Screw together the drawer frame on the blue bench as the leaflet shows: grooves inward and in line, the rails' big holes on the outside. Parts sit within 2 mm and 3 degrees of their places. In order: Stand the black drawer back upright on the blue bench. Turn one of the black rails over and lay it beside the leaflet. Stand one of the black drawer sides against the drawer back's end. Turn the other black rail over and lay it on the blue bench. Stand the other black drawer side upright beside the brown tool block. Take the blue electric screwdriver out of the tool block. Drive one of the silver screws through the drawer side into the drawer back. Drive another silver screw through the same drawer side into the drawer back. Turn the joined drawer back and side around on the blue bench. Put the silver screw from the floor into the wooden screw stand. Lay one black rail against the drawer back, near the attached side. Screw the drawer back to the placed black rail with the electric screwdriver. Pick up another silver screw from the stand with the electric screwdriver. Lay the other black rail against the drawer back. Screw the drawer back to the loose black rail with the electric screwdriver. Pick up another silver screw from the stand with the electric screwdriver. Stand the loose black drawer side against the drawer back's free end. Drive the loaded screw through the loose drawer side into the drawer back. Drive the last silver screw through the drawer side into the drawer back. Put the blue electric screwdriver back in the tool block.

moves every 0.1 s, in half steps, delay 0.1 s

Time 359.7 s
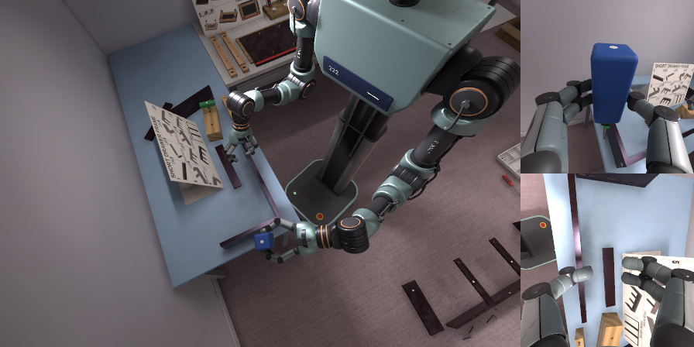C566 R466707360488593466413474458036t500473630i512526630m488526630e528683429 L491674276405530498494486599035t500528646i512476645m488476645e604682326

L502478506484504509500
hold
hold
L501498502
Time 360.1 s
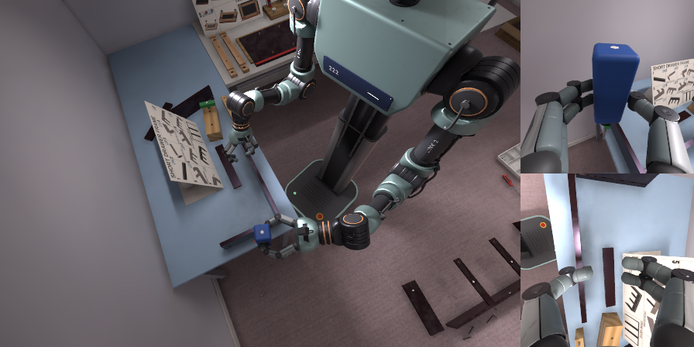C566 R466707360488593466413474458036t500473630i512526630m488526630e527683429 L490669277403523498498500600035t500529646i512477644m488477645e605682327

hold
B500500496
B500500489
B500500480
B500499472
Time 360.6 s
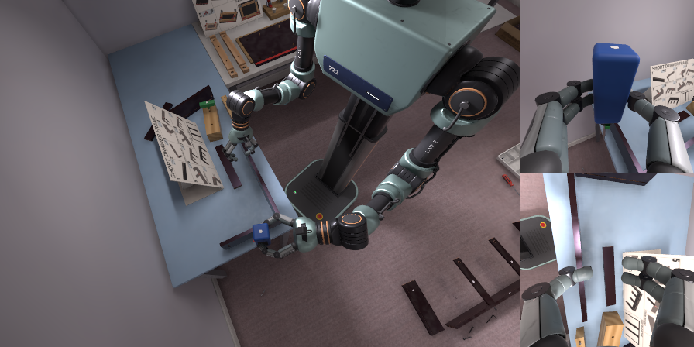C566 R466707362487593467412474459036t500473630i512526630m488526630e528683430 L489669278403523500499500600035t500529646i512477644m488477645e604682326

B499499464
R501498504497500500500 B499499458
R502498503 B499499449
B500499444
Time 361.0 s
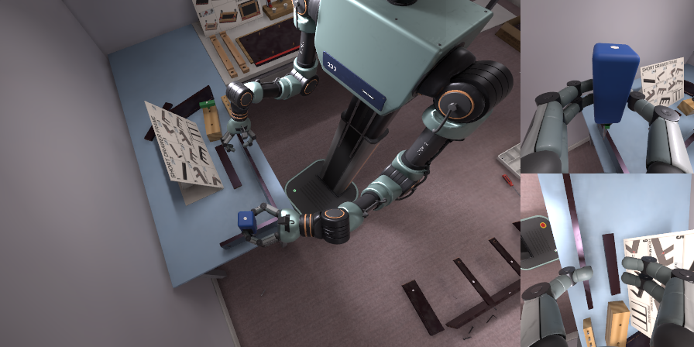C566 R463707374484593467409474468036t500473630i512526630m488526630e531683436 L478669288403523509509499600035t500529646i512477644m488477645e597682325

B499499437
B499499432
B499499427
B499499421
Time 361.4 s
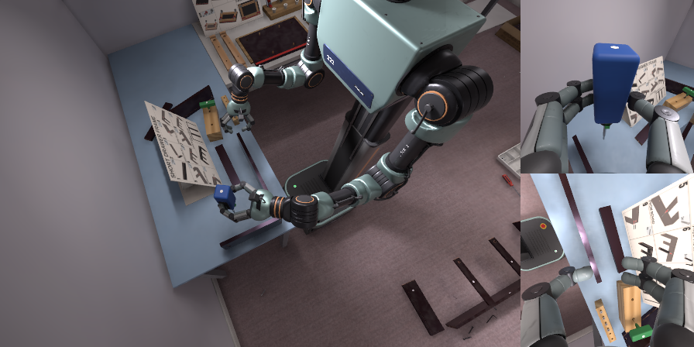C566 R461707395479593470405474485036t500473630i512526630m488526630e539683444 L460669308406523526527499596035t500529646i512477644m488477645e584682323

B499499419
B499499415
B499499413
B499498414
